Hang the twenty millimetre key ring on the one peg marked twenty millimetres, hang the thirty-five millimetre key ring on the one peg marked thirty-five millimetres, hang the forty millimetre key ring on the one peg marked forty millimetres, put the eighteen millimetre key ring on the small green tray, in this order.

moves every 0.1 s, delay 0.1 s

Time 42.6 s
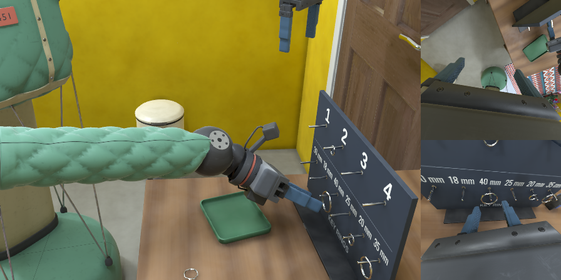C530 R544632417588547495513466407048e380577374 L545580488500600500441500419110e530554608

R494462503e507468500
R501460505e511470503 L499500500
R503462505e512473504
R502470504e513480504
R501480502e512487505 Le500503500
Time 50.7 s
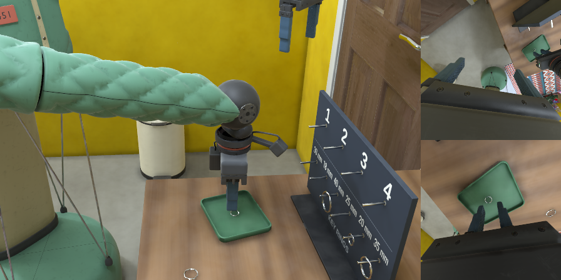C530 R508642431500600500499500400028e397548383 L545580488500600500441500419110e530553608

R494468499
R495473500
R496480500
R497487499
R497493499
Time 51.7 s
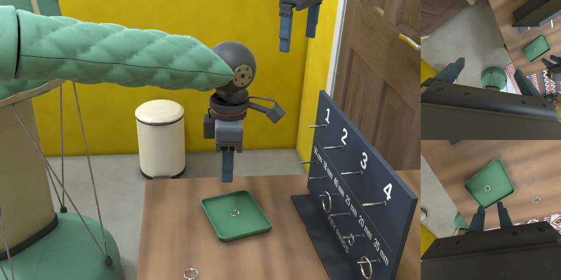C530 R506627431500600500499500400028e392539381 L545580488500600500441500419110e530553608

hold
hold
hold
hold
hold
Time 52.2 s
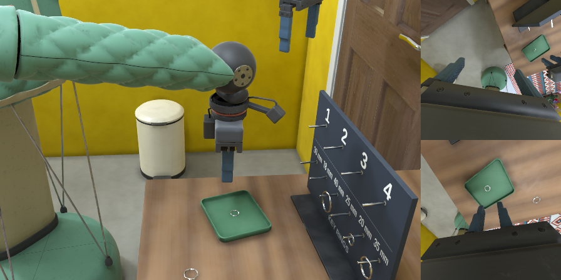C530 R506627431500600500499500400028e392539381 L545580488500600500441500419110e530553608

done
